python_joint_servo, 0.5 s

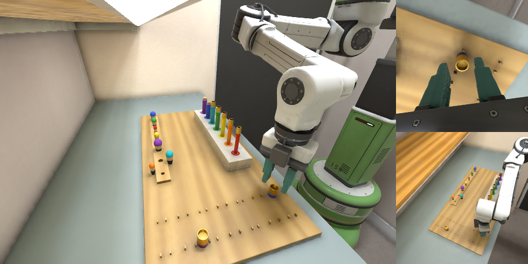R joints 11 97 -106 109 91 -73 67, 762 291 979, 0 0 -100, -50 87 0, 36. Torso joints 466. Camera 1030 531 1293, -24 -83 -51, -96 28 1
arm.servo_j([0.187, 1.684, -1.846, 1.901, 1.593, -1.276, 1.171])
arm.gripper.move(0.036)
torso.move(0.466)

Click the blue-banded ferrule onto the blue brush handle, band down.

arm.servo_j([0.178, 1.657, -1.887, 1.888, 1.556, -1.245, 1.176])
arm.gripper.move(0.000)
